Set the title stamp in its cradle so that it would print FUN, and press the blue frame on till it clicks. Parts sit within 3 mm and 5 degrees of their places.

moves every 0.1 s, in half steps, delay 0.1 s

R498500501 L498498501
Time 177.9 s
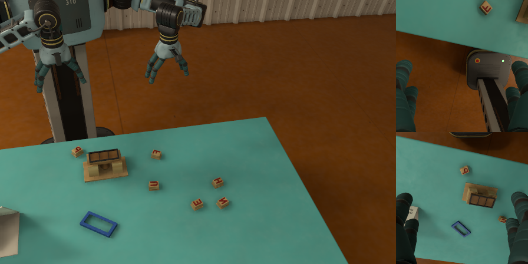C545 R412692490500600500589500545112t519434631i519566631m481566631r481434631e344670479 L493703525500600500411500455112t519566631i519434631m481434631r481566631e513680592

B500502497
B499508490
R499498503 B498516479
B498524468
B498531458
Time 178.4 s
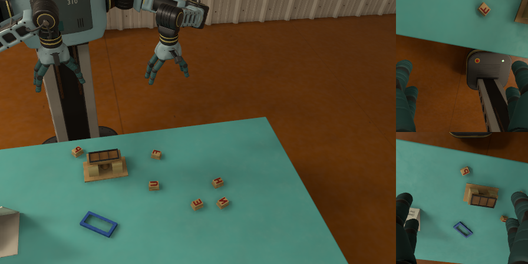C545 R411692491500600501591500541112t519434631i519566631m481566631r481434631e343670482 L493703522500600500409500459112t519566631i519434631m481434631r481566631e515680589

B497538449
R501500502 B497544440
B497549432
B498554427
L501500502 B497558422
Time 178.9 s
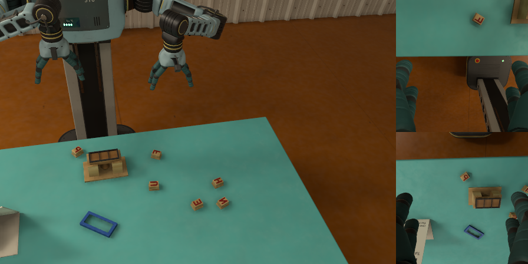C545 R410692499500600500598500521112t519434631i519566631m481566631r481434631e341670501 L497703512500600500402500479112t519566631i519434631m481434631r481566631e531680574

B497560419
B497561417
B498562417
B498561417
B498559420
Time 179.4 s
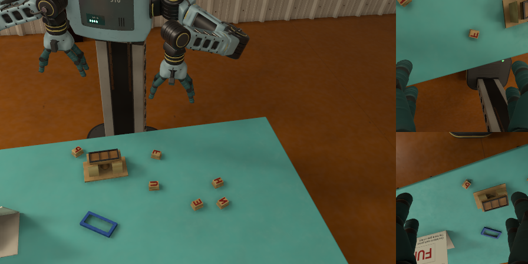C545 R411692507500600500600500495112t519434631i519566631m481566631r481434631e346670530 L498703497500600500400500505112t519566631i519434631m481434631r481566631e548680545

B497556424
B497552429
B497547436
B497542444
B497535453
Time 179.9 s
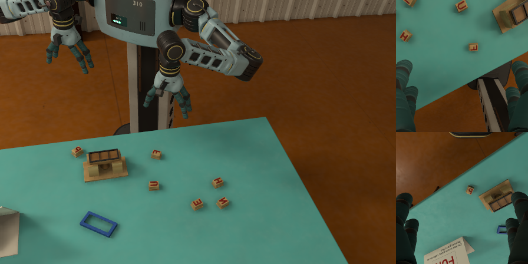C545 R414692516500600500594500467112t519434631i519566631m481566631r481434631e357670555 L495703481500600500406500533112t519566631i519434631m481434631r481566631e556680516

B498527463
B499520473
B499512483
hold
hold
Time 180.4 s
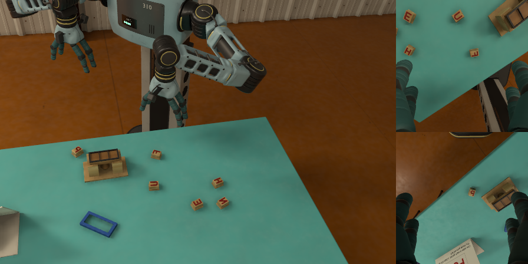C545 R416692519500600501590500457112t519434631i519566631m481566631r481434631e364670566 L493704476500600500410500543112t519566631i519434631m481434631r481566631e557680501

hold
hold
hold
L498514494500496500500t500492500i500508500m500508500r500492500e500500500
L493532487500492500500t500488500i500512500m500512500r500488500e504492501
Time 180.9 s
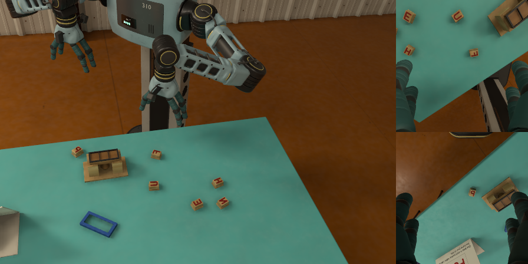C545 R416692519500600500590500457112t519434631i519566631m481566631r481434631e365670565 L492703476500600500410500543112t519566631i519434631m481434631r481566631e557680501

L489558476500484500500t500488500i500512500m500512500r500488500e504488501
L488580466500478500500t500489500i500511500m500511500r500489500
L486604460498470501500t500489500i500511500m500511500r500489500
L486622460498466501500t500496500i500502500m500502500r500498500
L487632462498462501500t500493500i500512500m500512500r500488500
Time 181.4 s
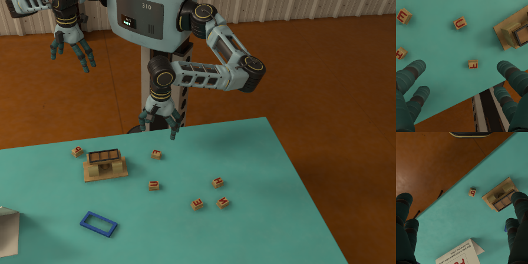C545 R416692519500600500590500457112t519434631i519566631m481566631r481434631e365670565 L490719469500600501404500530079t519547631i519451631m481451631r481549631e557680501

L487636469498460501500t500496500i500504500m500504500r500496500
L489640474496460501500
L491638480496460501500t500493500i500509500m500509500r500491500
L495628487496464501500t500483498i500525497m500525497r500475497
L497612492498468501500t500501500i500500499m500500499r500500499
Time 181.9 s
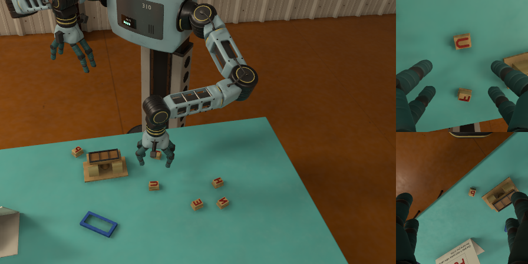C545 R416692519500600500590500457112t519434631i519566631m481566631r481434631e365670565 L488749463500600501400500501063t519539631i519460632m481460632r481540632e554690502

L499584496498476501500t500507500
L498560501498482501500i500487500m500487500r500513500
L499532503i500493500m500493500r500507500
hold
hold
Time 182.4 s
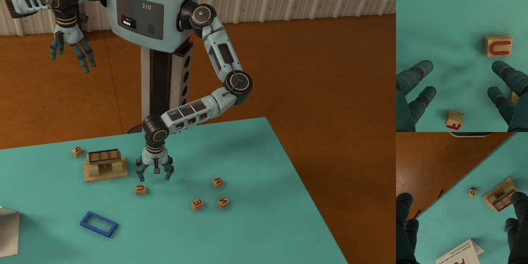C545 R416692519500600500590500457112t519434631i519566631m481566631r481434631e365670565 L487764462500600501401500486068t519543631i519458631m481458631r481542631e551696503

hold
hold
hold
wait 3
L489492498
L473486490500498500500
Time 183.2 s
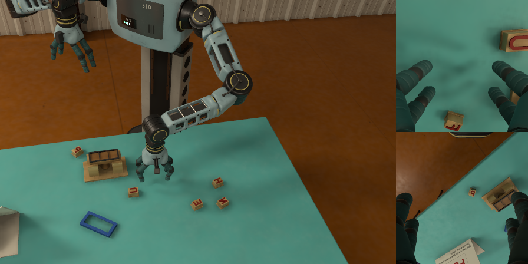C545 R416692519500600500590500457112t519434631i519566631m481566631r481434631e365670565 L487764462500600500401500486069t519543631i519457631m481457631r481543631e551696503

L450480480498496501500
L433478473498494501500
L423486470497492499500
L425494469499492498500
L443508478
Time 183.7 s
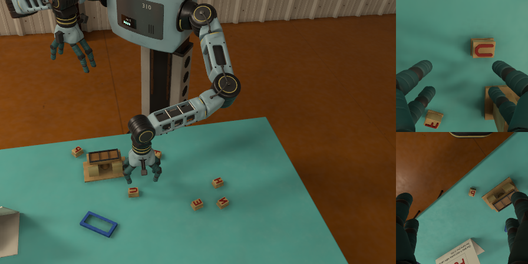C545 R416692519500600500590500457112t519434631i519566631m481566631r481434631e365670565 L475761456500600500402500482069t519543631i519457631m481457631r481543631e541697499

L466516489498496501500
L486516497
hold
hold
hold
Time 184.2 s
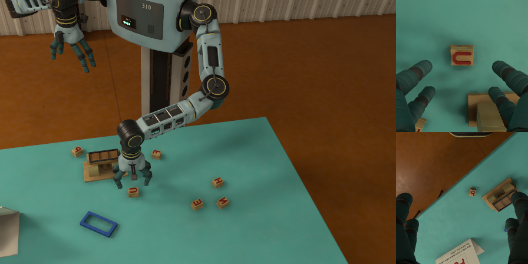C545 R416692519500600500590500457112t519434631i519566631m481566631r481434631e365670565 L469763453500600500402500480069t519543631i519457631m481457631r481543631e532698498

hold
L501518502t500488500i500512500m500512500r500488500
L501536502
L501544502t500488500i500512500m500512500r500488500
L501536502t500488500i500512500m500512500r500488500
L501522502t500498500i500502500m500502500r500498500
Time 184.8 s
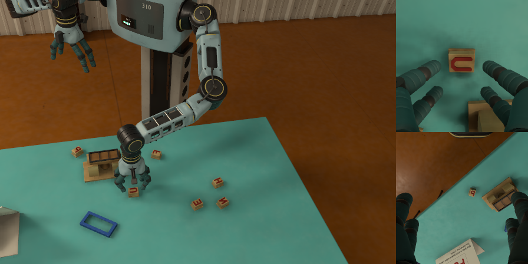C545 R416692519500600500590500457112t519434631i519566631m481566631r481434631e365670566 L469769453500600500402500480045t519530631i519469631m481469631r481531631e530700498

L501510502t500491498i500513497m500513497r500487497
Lt500495500i500505500m500505500r500495500
L501500502
Lt500496499i500507499m500507499r500493499
Lt500486495i500524491m500522492r500478492
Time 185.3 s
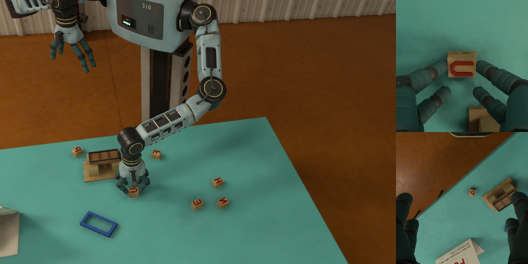C545 R416692519500600500590500457112t519434631i519566631m481566631r481434631e365670566 L469771453500600500402500480030t519522631i519476631m481478631r481522631e530701499

Lt500481491i500531485m500529486r500471486
L501496502500498500500t500487495i500522491m500515493r500485493
L501486502500490500500t500489497i500518494m500501500r500499500
L499472504499480498500t500492499i500513497m500496503r500504503
L494452506499464498500t500494499i500510497m500494503r500506503
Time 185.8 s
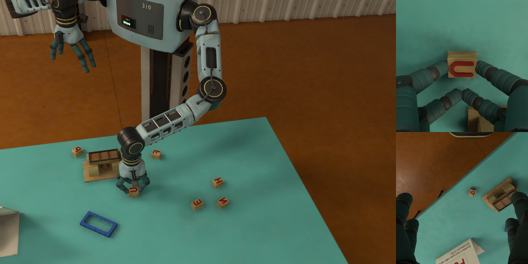C545 R416692519500600500590500457112t519434631i519566631m481566631r481434631e365670566 L470770453500600500403500477026t519521630i519479630m481493626r481507626e530701499

L487436511497450497500t500495499i500508498m500492503r500507503
L476422517496432495500t500496500i500506499m500492503r500508503
L464416525495420493500t500497500i500505499m500493502r500507502
L450418533496412495500t500498499i500504499
L440426541494410496500t500498499m500496501r500504501
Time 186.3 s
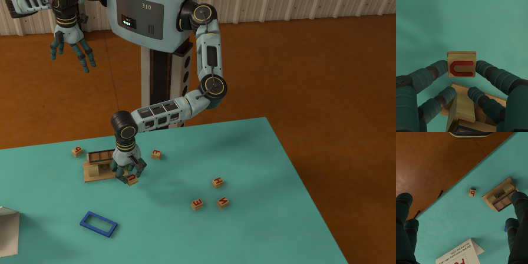C545 R416692519500600500590500457112t519434631i519566631m481566631r481434631e365670565 L465756456503600498422501437028t519522631i519477631m481484630r481516630e530698497

L431436546492410494500i500504499
L425446550492410494500t500498500i500503499r500503501
L420458554490412495500i500504499r500501500
L420470554490412497500t500497500i500505499m500501500r500499500
L425486552489418498500r500499500
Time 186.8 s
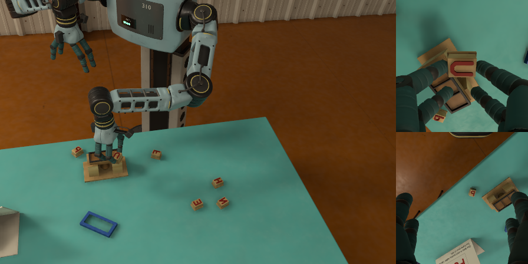C545 R416692519500600500590500457112t519434631i519566631m481566631r481434631e365670565 L450744465509599496478498403029t519522631i519477631m481481630r481519630e517696496

L435498544491428499500i500504499m500499500
L455510533491444499500t500498499r500501500
L473516520494460500500i500503499
L489512510496478501500r500502500
L498506505
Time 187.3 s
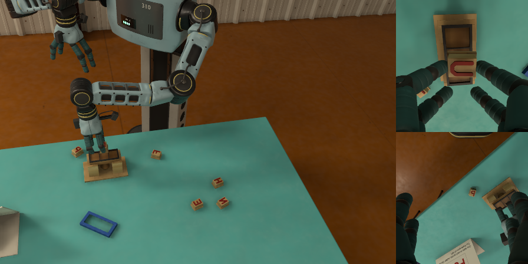C545 R415692519500600500590500457112t519434631i519566631m481566631r481434631e365670565 L438744472513599494523492403029t519522631i519477631m481480630r481519630e504697499

Lt500497500i500506499m500502500r500499500
Lt500495499i500508498m500505499r500495499
Lt500494499i500510498m500506499r500494499
L501500502500500500500t500495498i500507498m500503499r500497499
Lt500496499i500506499m500499500r500501500
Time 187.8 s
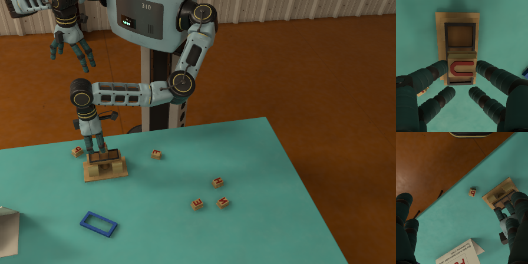C545 R415692519500600500590500457112t519434631i519566631m481566631r481434631e365670566 L438745473512599494525491404028t519522631i519478631m481484630r481517630e504698500

L501506502t500497499i500504499m500497500r500503500
L501520502497500499500t500498500m500496501r500503501
L501532502i500503499r500503501
L502534499
L500524500m500498500
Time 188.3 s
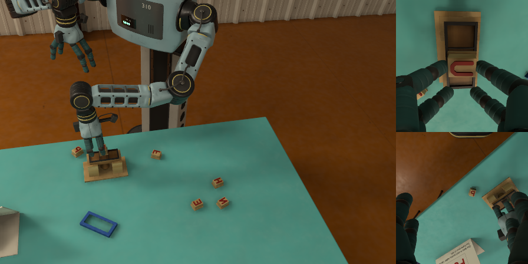C545 R415692519500600500590500457112t519434631i519566631m481566631r481434631e365670566 L438749473513599494525491404029t519522631i519477631m481481630r481519630e503699500

L499512503t500498499
L499506504501500504500i500503499m500499500r500501500
L503504501505500509500
L506504500508500516500i500504499m500501500r500499500
L508504499509500520500t500494499i500508498m500505499r500495499
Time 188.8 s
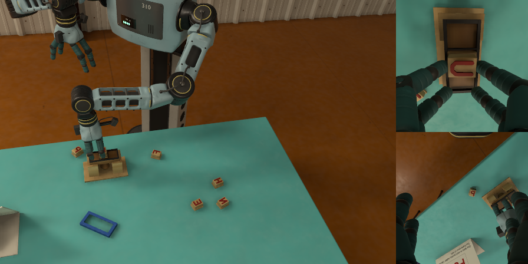C545 R415692519500600500590500457112t519434631i519566631m481566631r481434631e365670566 L437752473510599495525493404029t519522631i519477631m481480630r481520631e504700501

L508502499509500518500t500493498i500511497m500508498r500492498
hold
Lt500495499i500508498m500502500r500498499
Lt500496500i500506499m500498501r500502501
Lt500497499i500505499m500496501r500504501
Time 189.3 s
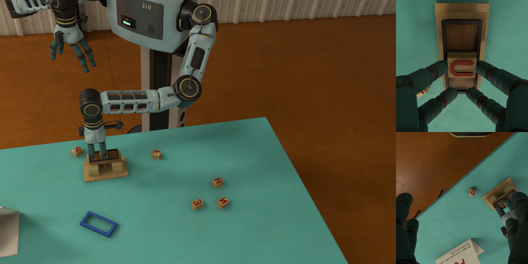C545 R415692519500600500590500457112t519434631i519566631m481566631r481434631e365670566 L438752472501600500526499403028t519522631i519478631m481486629r481513629e509702500

L501500502t500497499i500504499m500495501r500505501
L501498502t500499499i500502499m500499500r500501500
L501496502t500500501i500501500m500502499r500498499
L501492502t500502500i500498500m500501499r500499499
L501486502t500504500i500496500m500498500r500502500
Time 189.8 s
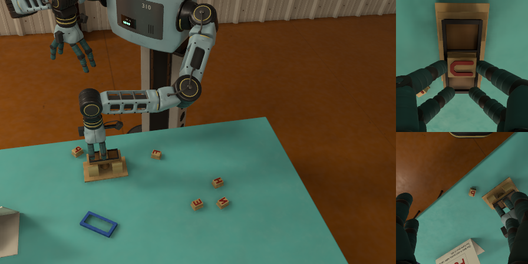C545 R415692519500600500590500457112t519434631i519566631m481566631r481434631e365670566 L438752472501600500526499403030t519523632i519477631m481484629r481516630e509702500

L503476501t500510500i500489500m500487501r500512501
L503464501t500511500i500489500m500483502r500516502
L518460498500502500500i500493500r500515501
L547466489500508500500m500491501
L586478478500516500500t500501500r500505500
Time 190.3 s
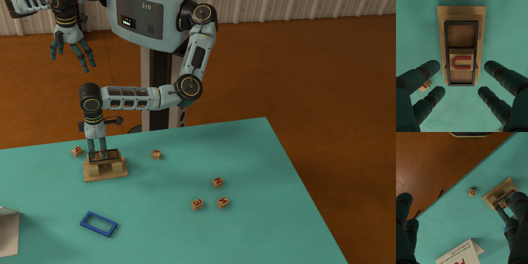C545 R415692519500600500590500457112t519434631i519566631m481566631r481434631e365670566 L439746472501600499525499403052t519534631i519466631m481469631r481531631e510700499

L619490470500526500500
L642498464500534500500
L650504463502542499500m500499500
L652508463501546497500r500501500
L652510461501550497500
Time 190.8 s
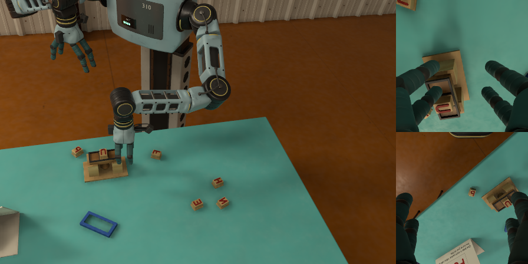C545 R416692519500600500590500457112t519434631i519566631m481566631r481434631e365670566 L466745466500600499503499400052t519535631i519466631m481466631r481534631e532699498

L652512463501550497500
L650514463502550499500
L650514463502550499500
L649518464501552497500
L648520462499552498500
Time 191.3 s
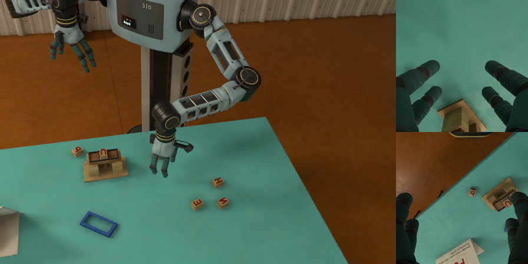C545 R416692519500600500590500457112t519434631i519566631m481566631r481434631e365670566 L498748458500600500466500406052t519535631i519466631m481466631r481534631e557693505

L648522462499550498500
L646526463500550500500
L645532465500550500500
L635538469500548500500
L620544472499544498500
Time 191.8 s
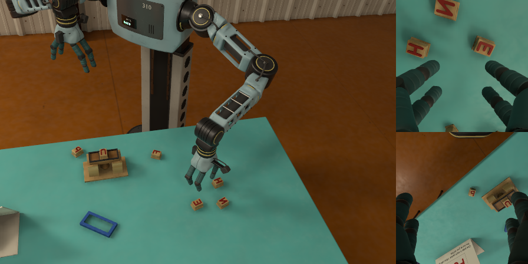C545 R416692519500600500590500457112t519434631i519566631m481566631r481434631e365670566 L530754450499600500434500425052t519535631i519466631m481466631r481534631e570686513

L590544478499538498500
L557540486497528499500
L528530494497518499500
L511516500
hold
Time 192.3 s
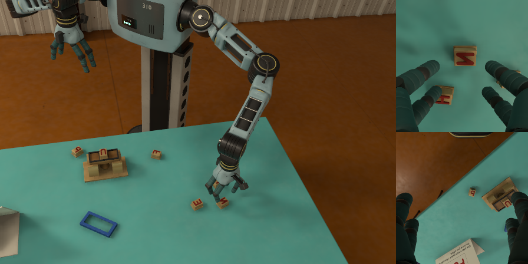C545 R416692519500600500590500457112t519434631i519566631m481566631r481434631e365670566 L546763446500600500418500442052t519535631i519466631m481466631r481534631e573686515

hold
L499498503500500500500
hold
hold
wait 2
L492520503500498500500t500499500i500501500m500501500r500499500
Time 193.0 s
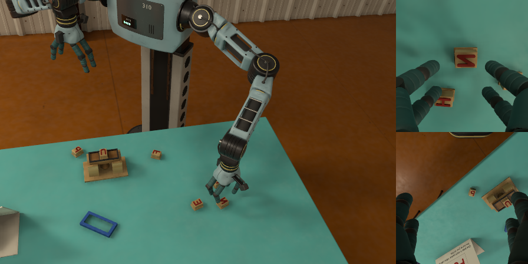C545 R416692519500600500590500457112t519434631i519566631m481566631r481434631e365670566 L546763446500600500418500443052t519535631i519466631m481466631r481534631e572686515

L488538502500496500500t500492499i500512498m500512498r500488499
L488546502t500496500i500503500m500503500r500497500
L494536502t500489498i500517497m500517497r500483497
L499522503t500501500i500497500m500497500r500503500
L501510502i500496501r500504501
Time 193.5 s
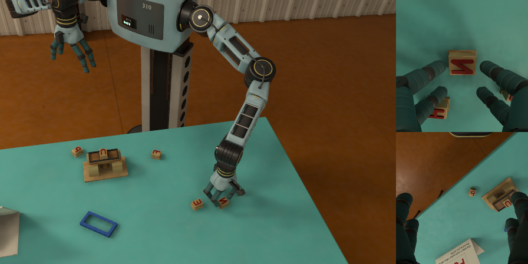C545 R416692519500600500590500457112t519434631i519566631m481566631r481434631e365670566 L544770446500600500419500441039t519528631i519473630m481473631r481527630e570689514

Lt500505501m500492501
hold
Li500498500
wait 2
Lt500495500i500505500m500505500r500495500
hold
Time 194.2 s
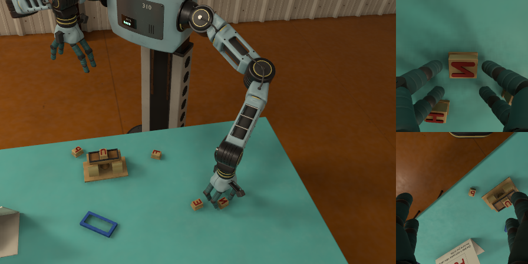C545 R416692519500600500590500457112t519434631i519566631m481566631r481434631e365670566 L544771446500600500419500441045t519531631i519469631m481469631r481530631e570690514

Lt500495500i500505500r500495500
Lt500495500i500505500m500505500r500494500
Lt500495500i500505500m500505500
Lt500497499i500504499m500504499r500495499
Lt500489497i500516495m500515496r500484495
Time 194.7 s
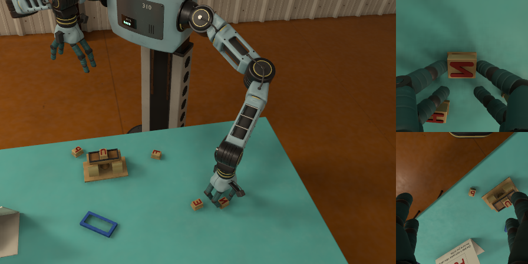C545 R416692519500600500590500457112t519434631i519566631m481566631r481434631e365670566 L544771446500600500419500441030t519523631i519476631m481477631r481523631e570690514

Lt500484494i500525490m500523491r500476490
Li500523492r500480492
Lt500488496i500519494m500508497r500492497
Lt500491498i500514496m500497502r500503502
Lt500494499i500511497m500494503r500506503
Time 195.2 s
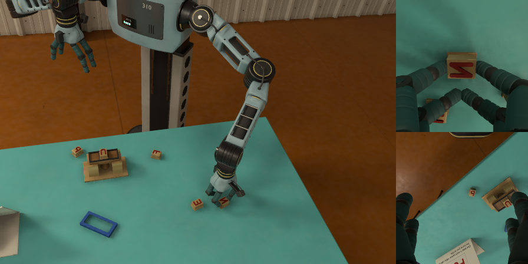C545 R416692519500600500590500457112t519434631i519566631m481566631r481434631e365670566 L544771446500600500419500441026t519520630i519478631m481493626r481506626e570690514

Lt500496499i500509498m500492503r500508503
Lt500496500i500507499m500492503r500508503
L497488503500504500500t500497499i500505499m500493502r500507502
L493472505498512501500t500498500i500504499m500495502r500505502
L480450509498524501500m500496501r500504501
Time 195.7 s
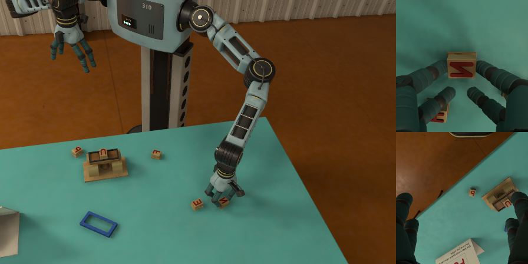C545 R416692519500600500590500457112t519434631i519566631m481566631r481434631e365670566 L544771446500600500418500442028t519522631i519477631m481483630r481515629e570690514

L460430519496538501500i500503499m500497501r500503501
L432420529496554501500
L405420538496568501500t500498499m500498500
L385428546496576499500r500502500
L373438550496580499500
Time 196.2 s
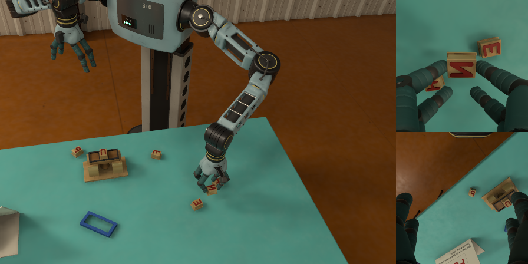C545 R416692519500600501590500457112t519434631i519566631m481566631r481434631e365670566 L532756450499600497403498474029t519522631i519477631m481480631r481518631e573685515

L366448554496580499500r500501500
L363458555494580500500t500496499i500507498m500504499r500496499
L361464556494580500500t500493498i500511497m500508498r500492498
L358470555494580500500i500512497m500508498r500492498
L358474555493580498500i500510498m500505499r500495499
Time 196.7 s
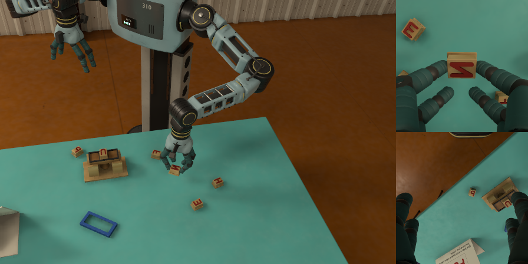C545 R416692519500600501590500457112t519434631i519566631m481566631r481434631e365670565 L503746461497600493406499533028t519521631i519478631m481484629r481515630e567687511

L358480555492580496500t500495499i500508498m500499500r500501500
L358484555490580497500t500496500i500506499m500496501r500503501
L359490557490580497500t500497500i500505499m500495501r500505501
L366494554492576496500t500498500i500504499m500496501r500504501
L380502549492570496500i500504499m500497501r500504501
